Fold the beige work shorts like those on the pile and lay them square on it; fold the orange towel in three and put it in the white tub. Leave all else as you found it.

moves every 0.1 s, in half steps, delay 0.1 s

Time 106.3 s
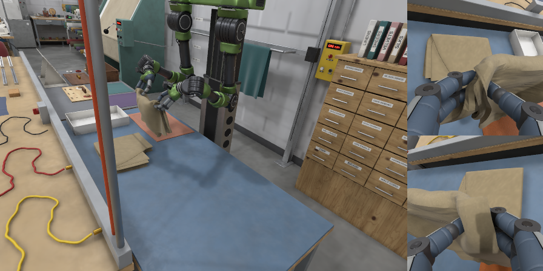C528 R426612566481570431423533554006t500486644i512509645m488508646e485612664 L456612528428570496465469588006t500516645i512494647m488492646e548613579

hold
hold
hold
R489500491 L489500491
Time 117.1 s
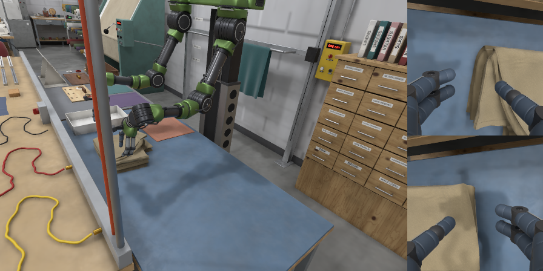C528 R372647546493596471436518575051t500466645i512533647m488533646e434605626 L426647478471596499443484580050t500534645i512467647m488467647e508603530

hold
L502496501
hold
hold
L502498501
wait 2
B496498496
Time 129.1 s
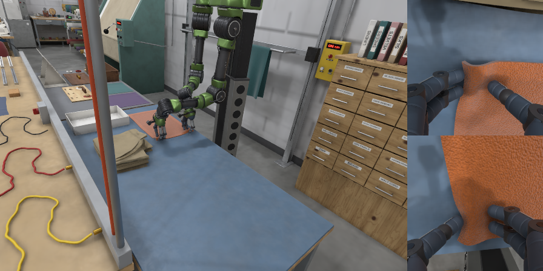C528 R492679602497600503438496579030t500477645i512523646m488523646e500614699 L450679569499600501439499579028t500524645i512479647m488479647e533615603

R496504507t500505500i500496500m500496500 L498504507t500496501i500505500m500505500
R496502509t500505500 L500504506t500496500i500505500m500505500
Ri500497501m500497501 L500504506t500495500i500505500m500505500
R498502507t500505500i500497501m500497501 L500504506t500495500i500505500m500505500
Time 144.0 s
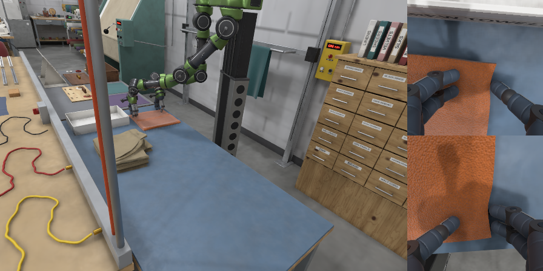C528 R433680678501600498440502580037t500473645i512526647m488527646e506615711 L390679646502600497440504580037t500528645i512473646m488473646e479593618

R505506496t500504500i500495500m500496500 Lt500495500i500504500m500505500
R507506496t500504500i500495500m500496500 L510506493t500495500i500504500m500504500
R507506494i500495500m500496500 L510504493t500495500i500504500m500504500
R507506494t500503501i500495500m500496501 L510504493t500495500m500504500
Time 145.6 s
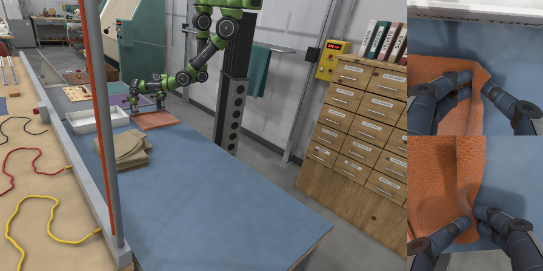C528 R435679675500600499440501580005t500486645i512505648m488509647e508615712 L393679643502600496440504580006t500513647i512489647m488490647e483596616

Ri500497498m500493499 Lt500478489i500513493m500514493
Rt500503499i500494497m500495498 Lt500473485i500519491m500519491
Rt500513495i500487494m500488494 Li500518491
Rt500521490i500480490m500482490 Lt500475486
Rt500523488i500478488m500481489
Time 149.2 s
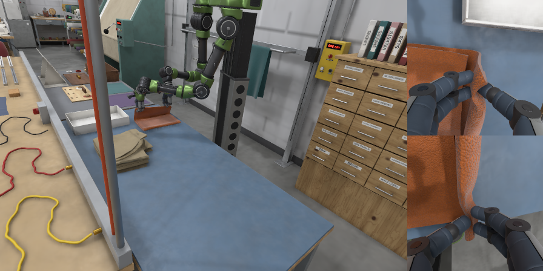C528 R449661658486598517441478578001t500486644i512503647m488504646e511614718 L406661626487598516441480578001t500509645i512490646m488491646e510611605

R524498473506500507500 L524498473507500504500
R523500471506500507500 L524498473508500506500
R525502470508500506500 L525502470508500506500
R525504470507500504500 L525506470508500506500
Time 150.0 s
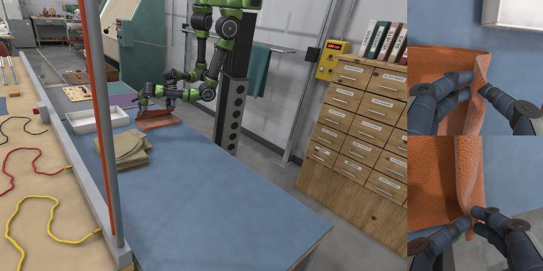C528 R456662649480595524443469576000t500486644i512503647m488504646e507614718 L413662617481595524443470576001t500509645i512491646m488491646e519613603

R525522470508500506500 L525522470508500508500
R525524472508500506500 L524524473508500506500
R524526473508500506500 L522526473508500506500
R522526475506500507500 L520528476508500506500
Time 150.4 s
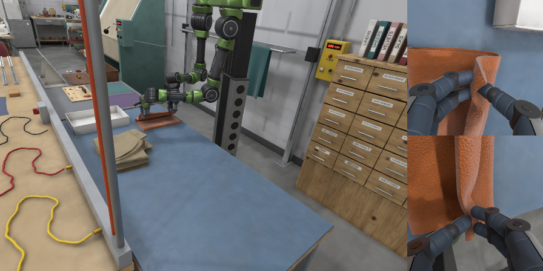C528 R460665644477593529444463574000t500486644i512503648m488504646e505615716 L417665612477593528444464575001t500509645i512491645m488491646e523614603

R521528478506500507500 L518528476508500506500
R519528480506500507500 L519528478508500506500
R516528481505500505500 L516526483508500506500
R514526484505500505500 L515526486506500507500
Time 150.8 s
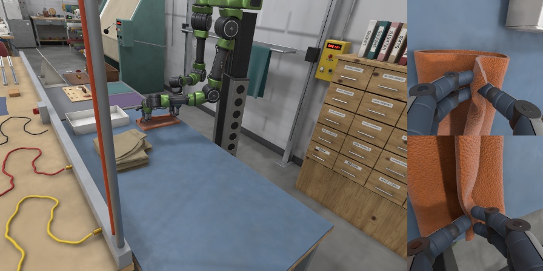C528 R463670640473591532446458573000t500486644i512503648m488504646e503615714 L420670608474591532446459573001t500509645i512491645m488491646e526614602

R513524486505500505500 L513524486506500507500
R511522489505500505500 L511522489505500505500
L508514492
R505508496 L505508496
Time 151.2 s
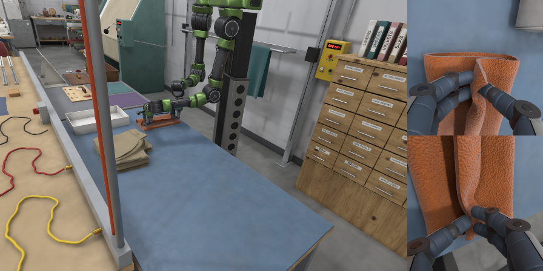C528 R465674638471589535447454571000t500486644i512503648m488504646e502615711 L422674605471589536447454571001t500509645i512491645m488491646e527614602

hold
Rm500482490
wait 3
L501498502
R501500504
L501498504
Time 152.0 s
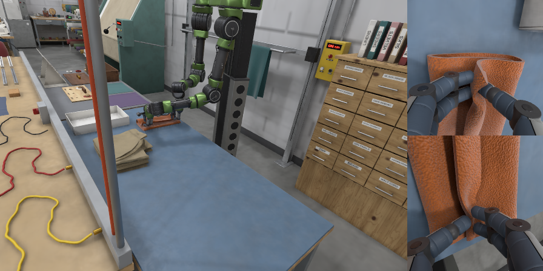C528 R465675637470588536447453571000t500486644i512503648m488504646e502615710 L422675605471589536447454571001t500509645i512491645m488491646e527614602

hold
hold
hold
R502498499495500495500t500521490 L502500499495500497500t500476487i500516493
R502500499490500493500t500514493i500488492m500491494 L502500499490500493500t500484491i500510496m500511495
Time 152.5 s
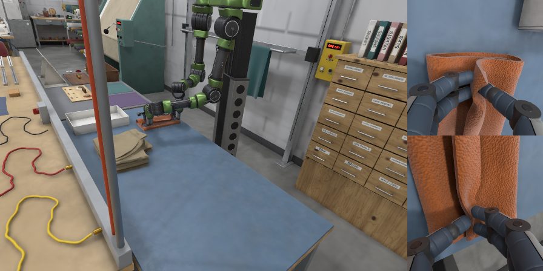C528 R465675637470588536447453571000t500486644i512503648m488504646e502615711 L422675605471589536447454571001t500509645i512491645m488491646e527614602

R503500497487500489500t500501499i500506498m500507499 L503500497487500489500t500501498i500497500m500497499
R505498496485500490500t500491501i500516499m500517500 L505498496484500488500t500514500i500487501m500487500
R507498494484500488500t500488502i500519499m500518500 L507498496484500488500t500516500i500486501m500486500
R509500493487500489500i500517500m500515501 L509498493485500490500t500515501i500487501m500487501
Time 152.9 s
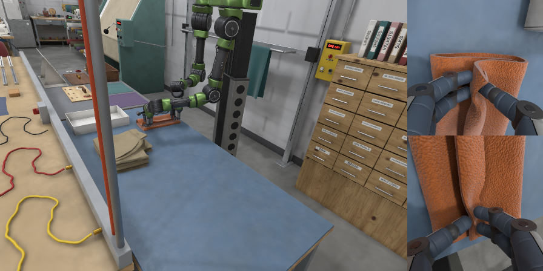C528 R465675636475592531445461574007t500486643i512509646m488510646e503615712 L422675605475592531445461574008t500512645i512487646m488487646e526614602

R508500492487500489500t500495501i500508500m500507500 L508500492487500489500t500506500i500495500m500495500
R510500491487500489500m500502500 L510500491487500489500t500501500i500499500m500499500
R511500489487500489500 L509500489487500489500
R513500486487500489500 L513500486487500491500t500499500
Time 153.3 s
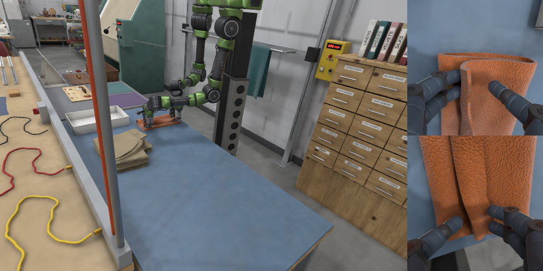C528 R467675635481595523443470576031t500476645i512523646m488524646e503615714 L424675603481595523443470577032t500525645i512477646m488477646e526614602

R514500484487500491500 L514500484487500491500
R517500481487500489500 L517500481487500489500
R521500478487500489500 L519500478487500489500
R522502475487500489500 L520498476487500489500
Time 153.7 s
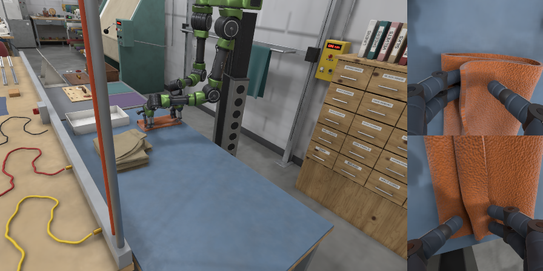C528 R469676632487598516441479578031t500476645i512523646m488523646e504615714 L426676600487598516442479578030t500524645i512477646m488477646e526614602

R524502473487500491500 L522500475489500491500
R524500473490500493500 L524500475489500491500
R522500473490500493500 L522500475490500493500
R520500476492500494500 L520500476492500494500
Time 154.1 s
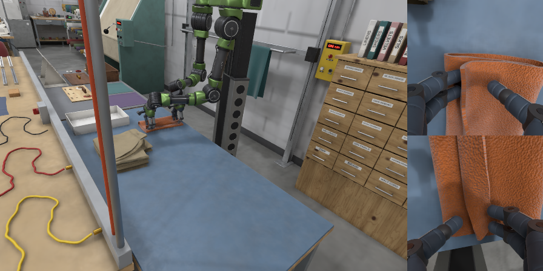C528 R472676628492599510441487579031t500476645i512523646m488524646e504615714 L429676596492599510441487580030t500524645i512477646m488477646e526614602

R517500481493500496500 L519500478495500495500
R516500483495500497500 L517498481495500497500
R513498486 L516496483
R511494489m500499500 L516492483
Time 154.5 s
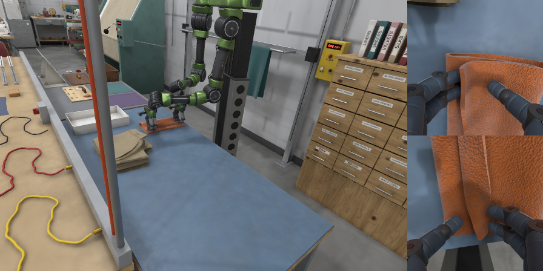C528 R475676624495600506440492580031t500476645i512523646m488524646e503615713 L432676592495600506440492580030t500524645i512477646m488477646e527614602

R510486491m500499501 L514486484501500502500
R509480493498500501500 L513478486501500504500
R509472493499500502500 L513472488502500506500
R507466496499500504500 L514466490502500508500
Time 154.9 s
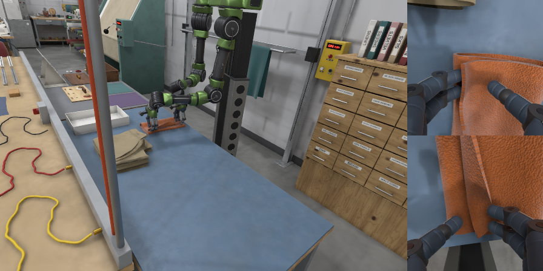C528 R477674622495600505440493580031t500476645i512523646m488523647e503615713 L434674589494600506440492580030t500524645i512477646m488477646e529614603

R507458496499500504500 L514460490503500512500
R507454496500500506500m500500499 L512454490504500513500
R505450496500500506500 L512450490504500513500
R505448496500500508500 L512446492506502515500
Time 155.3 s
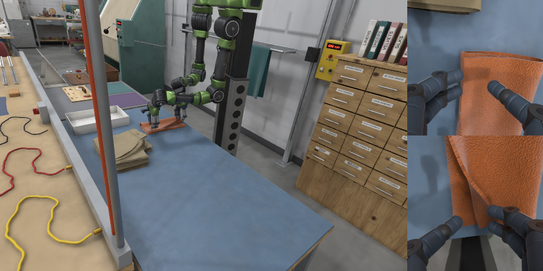C528 R478668621493600505440492580031t500476645i512523646m488523647e503615713 L436668588489599507441488580030t500524645i512477646m488477646e532615604

R506444498503500510500 L510444493507502517500
R504444499503500510500 L511444495507502517500
R504458499502502508500 L508460498506500513500
L506476498
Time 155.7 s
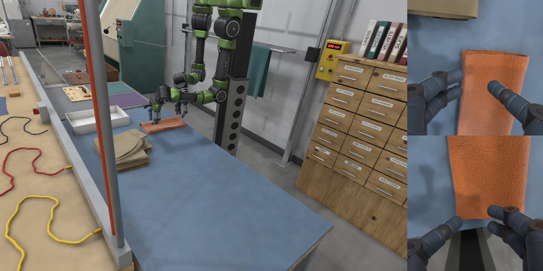C528 R478660621488599505441488580031t500476645i512523646m488523646e503615712 L438660586480597511443480580030t500524645i512477646m488477646e536615605

hold
hold
hold
hold
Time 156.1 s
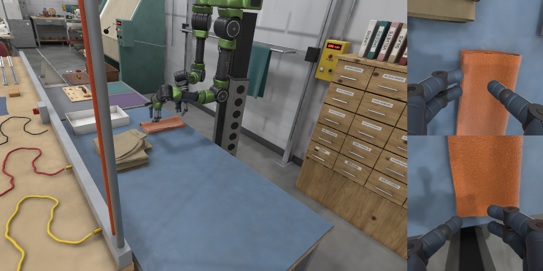C528 R478657620486599506442487580031t500476645i512523646m488523646e502615712 L438657586477597512444477579030t500524645i512477646m488477646e537615605

B500506504
B500516511
B500527518
B499536525
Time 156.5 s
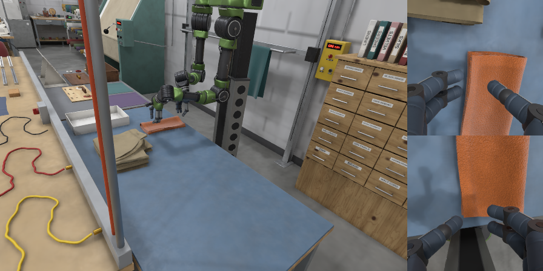C528 R480657616486599505440488579031t500476645i512523646m488523646e503615709 L441657581477597511442477578030t500524645i512477646m488477646e539615603

B499545531
B499553536
B498558539
B498560541
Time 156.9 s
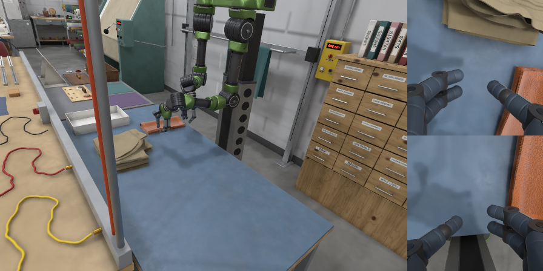C528 R493657590485599504432487572031t500476645i512523646m488523646e506615687 L458657551476597509434477572030t500524645i512477646m488477646e551615585

B498560542
B498558541
B498555539
B498551535
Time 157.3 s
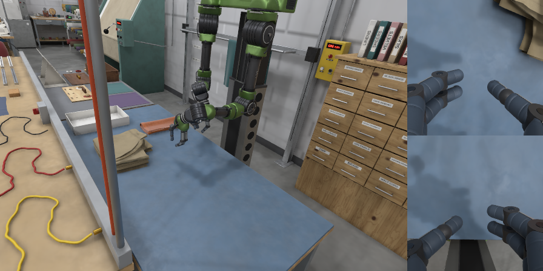C528 R514657560485599503424487563031t500476645i512523646m488523646e513615659 L483657517475597506426476563030t500524645i512477646m488477646e572615563

B499544530
B499535525
B500525518
B500514510
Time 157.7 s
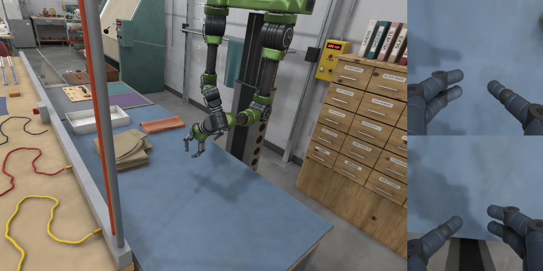C528 R530657542484599501419486556031t500476645i512523646m488523646e521615638 L503657496474596504421476556030t500524645i512477646m488477646e588615548

hold
hold
hold
hold
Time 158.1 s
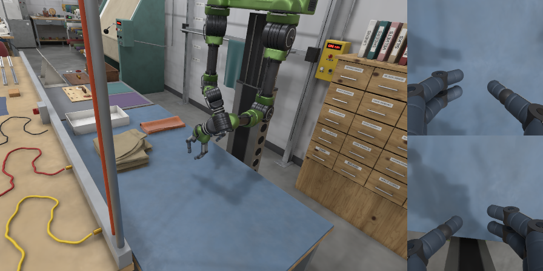C528 R531657541485599501418487556031t500476645i512523646m488523646e523615635 L505657494474597503420477555030t500524645i512477646m488477646e592615546

hold
hold
hold
hold
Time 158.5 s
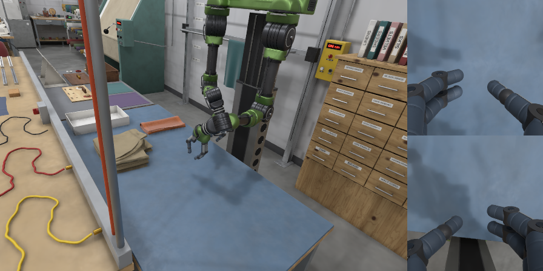C528 R531657540485599501418487556031t500476645i512523646m488523646e523615634 L505657494474597504420477555030t500524645i512477646m488477646e591615546

hold
R486498502500506500500t500497500i500503500m500504500 L499498502
R473498499500512500500t500490500i500510500m500510500 L496496501501502502500
R462496496500520500500t500491500 L496496499501504504500
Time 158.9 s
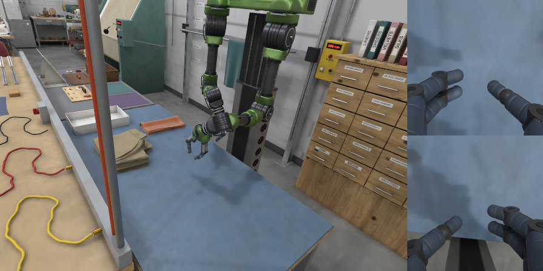C528 R530657540485599501419487557034t500474645i512525646m488524646e523615634 L505657494474597504420477555030t500524645i512477646m488477646e592615546

R453496494500522500500 L493494498503504503500
R447494496500526500500 L493494498503506503500
R441494498500528500500 L491492498503506503500
R435494499500530500500 L492492500501506504500
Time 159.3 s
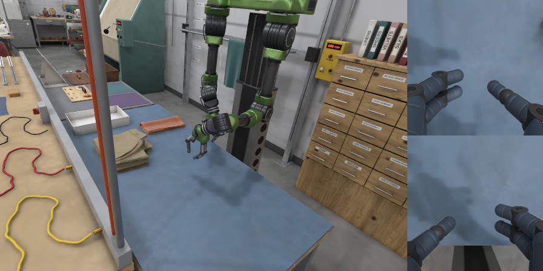C528 R523656539485599503426487567050t500466645i512533646m488532646e523615634 L504656493473596506422474557030t500524645i512477646m488477646e590615545

R432494500500532500500 L492492500501506504500
R428496503500532500500 L489492499502506506500
R427496506500534500500 L489490497504506505500
R421496507499536498500 L489490497504506505500
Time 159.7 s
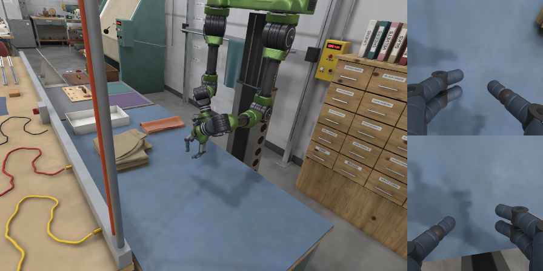C528 R511656539487599506439487578050t500466645i512533646m488533646e523615633 L502655493470595507425472560030t500524645i512477646m488477646e589615543

R420496510499538498500 L489490497504508505500
R417496515500538500500 L489490499504508505500
R414496518500538500500 L489488497502508508500
R413496522498540501500 L489486497502508508500
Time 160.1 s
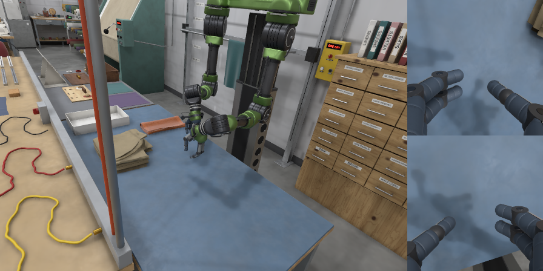C528 R498655540490599508457488589050t500466645i512533646m488533646e523615632 L500654492468594511428469562030t500524645i512477646m488477646e587615541

R411498525498540501500 L489486497502508508500
R411498529498542501500 L489486497502508508500
R412500533498542501500 L489486497502508508500
R411500537498542499500 L490486494504508507500
